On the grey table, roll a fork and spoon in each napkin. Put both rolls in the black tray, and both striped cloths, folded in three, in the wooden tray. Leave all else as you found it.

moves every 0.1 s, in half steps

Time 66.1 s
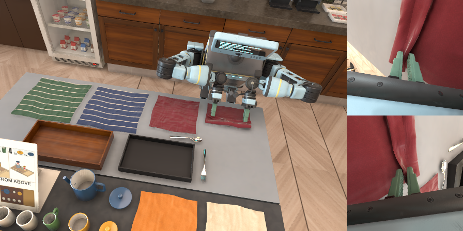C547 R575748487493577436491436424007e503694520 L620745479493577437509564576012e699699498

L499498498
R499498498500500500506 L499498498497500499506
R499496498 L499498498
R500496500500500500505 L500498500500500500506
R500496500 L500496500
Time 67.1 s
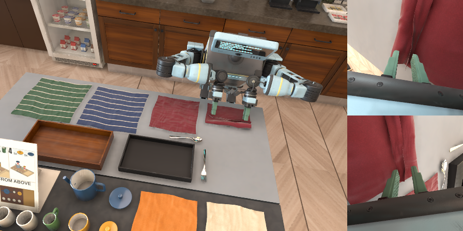C547 R575745489493581441492441420026e502693521 L620742481493580441509559580027e700697498

R503488522512500499500 L503488522511500498500e501484504
R503488522512500499503 L503488525512500499503e502482506
R501488523516500499500 L502488528516500499500
R503488525521500498500 L504488527521500498500
R504486527522500497500 L503486529522500497500
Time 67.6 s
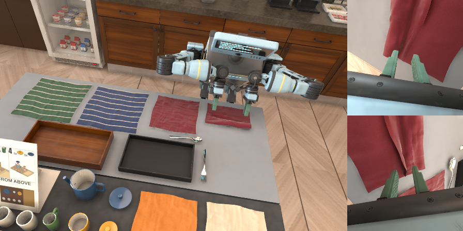C547 R576741495495589454491454412029e502690522 L621739488495589454510546588030e700694499

R506486530525500497504e501488504 L504486534524500496504
R505488533525500497500 L503488537525500497500
R507490534525500497500 L503492537525498497500
R506494530525500497500 L505496535525500497500
R505500528525500497500 L504500531525500497500
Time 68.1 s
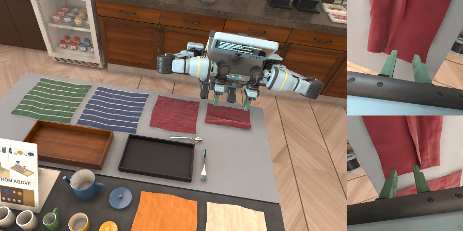C547 R578738504497597477490476403033e502689522 L622737498497597476511524596034e699693499

R505506528525500497500 L506504527525500497500
R505510525523500499500 L506510527524500496500
R504510524522500497500 L507512524522500497500
R505510521519500496500 L507512522521500498500
R503510515513500498500 L506510515516500499500
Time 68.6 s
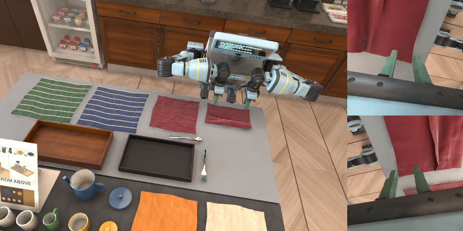C547 R579741510500600497490497401033e503693521 L624739505500600497512503599034e700697498

R501508509510500500500 L503506508509500499500
R501504504 L501502504
hold
hold
hold
R500502500 L500504500
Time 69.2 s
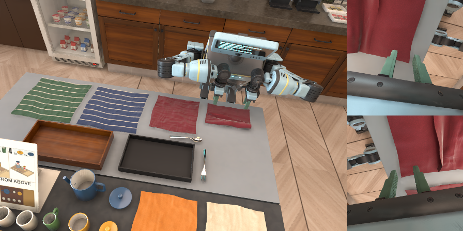C547 R579742511499600500490500401033e503694520 L624740505500600499512501599034e700698498

R499506498 L499506498
R501512497 L501510497
R501516497499502498500 L501516497e503502501
R501518497e494504502 L501518497
R499520498500500500497 L501518497502500499497
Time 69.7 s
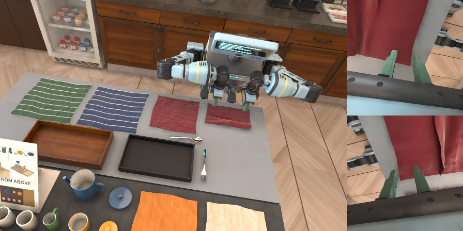C547 R579746511500600500489500401033e503695520 L624744505500600499512501599034e700699498

R501520497 L501520497
R501520497 L499520496
R501518497 L499518498
R499516498 L499516498501498502500
R499512498499502498500 L499512498
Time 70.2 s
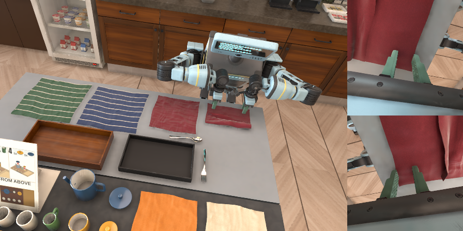C547 R579751510500600500489500401030e503698519 L624749504500600501511499599031e700702497

R502508499 L501508497
L500504500
hold
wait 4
R500502500
R497502499503498501500 L500502500497502499500
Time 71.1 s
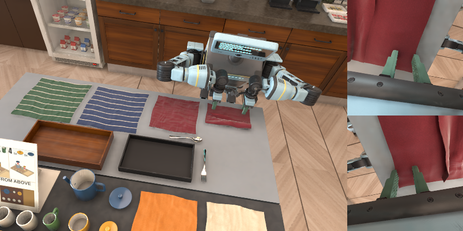C547 R579751510500600499488499401030e502698519 L624749504500600501511499599031e701703497

R497504499 L500504500
R500504500 L500506500
R501504502 L500506500
R500506500 L500506500
R500506500 L500506500
hold
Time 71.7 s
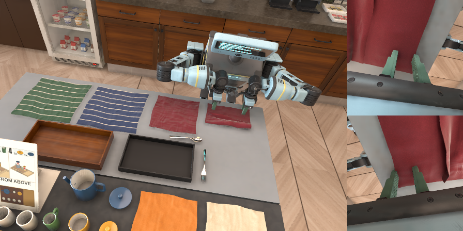C547 R579752510500600500489500401030e502699519 L624750504500600499512501599031e700703497

R500506500500500500493 L501508497500500500493
R501506497 L499506496
R499504496500500500490 L501506494502500499490
R498506494 L500506493
R498506494 L500506493500500500493
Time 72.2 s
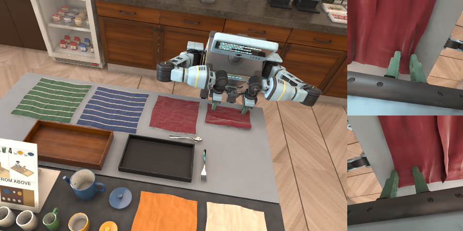C547 R579752509500600501489501401029e502699519 L624750503500600500512500599015e700704497

R500506493
R500506493500500500490 L499506496500500500496
R498506494500500500490 L500506493
R498506494500500500494 L500506493500500500497
R498506494 L500506493
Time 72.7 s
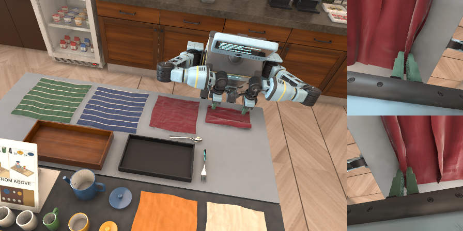C547 R579752508500600501489501401007e502700519 L623750502500600499512501599007e700704497

R498506494 L500508493
R500506493 L500506493
R498506494
hold
R499506498
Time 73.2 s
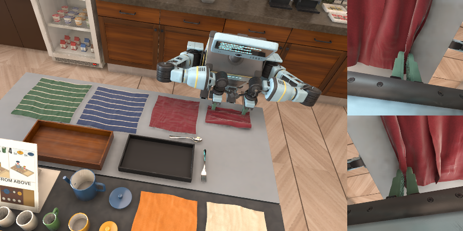C547 R579752507500600501489501401007e502700519 L623750501500600499512501599007e700704497

hold
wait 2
R499500498501500502500 L501500497502500499500
R501492497 L501492497503500498500
R501482497503500501500 L501482497504498499500
R499476496506500498500 L501474494507498500500
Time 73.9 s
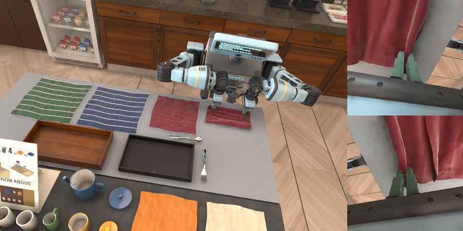C547 R579749506500600503489503401007e503699518 L623748500500600502511498599007e700703497

R499474491507500500500 L500472490509500499500
R498474489507500500500 L499474488508500497500
R498472487509500499500 L498474487509500499500
R499472484509500499500 L497474485509500499500
R498474479510500500500 L496476481511500498500e490486500
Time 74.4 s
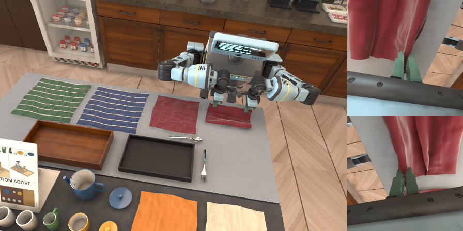C547 R578741503501599511489511401007e504697518 L623740497502599511511489599007e698701497

R497476478512500499500 L497476478512500499500
R496480476512500499500 L496480476512500499500
R496484473512500499500 L497486475511500498500
R497486471511500498500 L497486475511500498500
R495490472511500498500 L497490475512500499500e486492497
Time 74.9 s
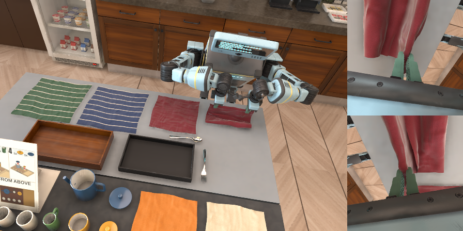C547 R578736495502598522489522403007e507697516 L622735490503597522511478597007e694700496

R495492472512500499500 L496492473512500499500e486480500
R496492469512500499500 L495492472512498499500e479484497
R496494469512500499500 L496494469512498499500
R495496467513500498500e522490493 L496498469513500498500e486504497
R496498466513500498500e525482495 L497498471513500498500e475496495
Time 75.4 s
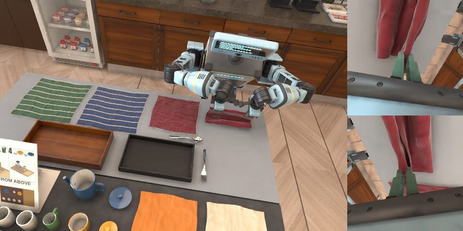C547 R576735487504594534490534407007e513697514 L621733482504594534510465593007e688698495

R497498468512500499500e528492491 L497498471512500497500e473490496
R496502469513500498500e528504488 L495502472513500498500e471494496
R495506467514500500500e530502487 L495506472513500498500
R496510469514500500500e534498489 L496510473513500498500e467504494
R497512471513500498500e535502488 L497512475513500498500e465500495
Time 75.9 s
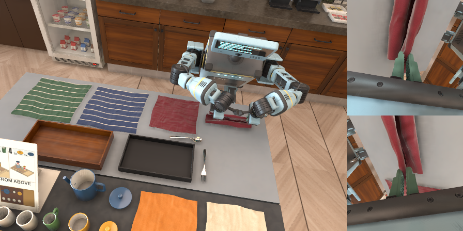C547 R575736478505589546490546412007e521696511 L620735474505588547509453588007e680697493

R495514472513500498500e537506487 L497514475513500498500e466506497
R495516472513500498500e543506488 L497516475513500498500e463506496
R496518473512500499500e545502488 L499518477513500498500e460498498
R499520477512500499500e550496492 L498518479512500499500e460492501
R498522479512500499500e554492494 L498520482509500499500e458490502
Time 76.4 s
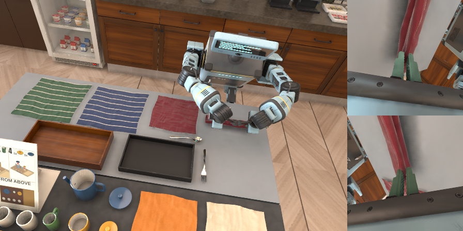C547 R574741471506582557491557419007e533697508 L619739468506582557509442581007e669697493

R496522481512500499500e560490495 L499520484509500499500e456490506
R497520485509500499500e561492497 L499518488509500499500e457492505
R499518488504500499500e532492500 L500518493507500500500e460496505
R497518492503500501500e513500501 L500514493504500499500e463496506
L500512493503500498500e467498505
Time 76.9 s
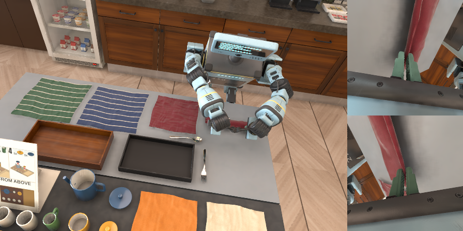C547 R574746468507578562491562422007e545696507 L619744465507577563508436577007e658696494

R499502498503500501500e510504500 L499508496e470498506
R500500500e527488504 Le482498505
L502504499
L502498499501500502500
L500500500
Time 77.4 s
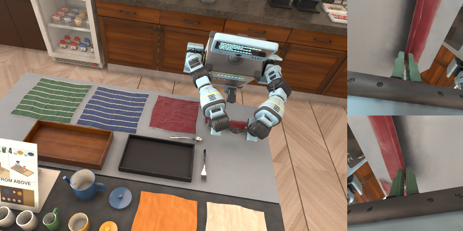C547 R574746467507578562491563423007e550695507 L619745464507577564508436576007e654695495

hold
hold
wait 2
R498500501e487498499 L499500503499500498500
R499500503498500501505 L499500503497500499505e509496496
Le512502497
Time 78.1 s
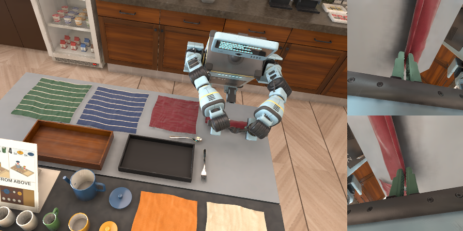C547 R573746468507578562491562422011e548695507 L619745465507577563508436577008e655695495

R501504502498500501506 L501502502498500501510
Re484494501
R498498501497500499506e484496501 L498498501497500499506e508500502
Re483500500 Le511504498
R500500500497500499500 L500500500497500502500
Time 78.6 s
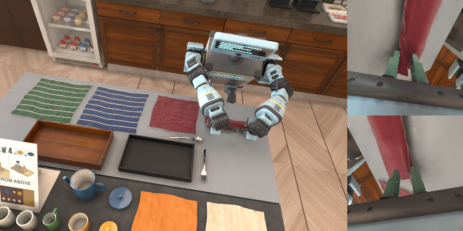C547 R573746468506579560491561421023e546694508 L619745465507578562508438578024e657695495

R501502497491502501500e485486503 L501500497491500501500e519490499
R500500493487500502500 L500500493487500502500
R498502487484500501500e483488504 L497504485482502502500e519490499
R498504479482500502500e483492504 L498504479481500501500e517498500
R497504478482500502500e489494502 L497504478482500502500e515498497
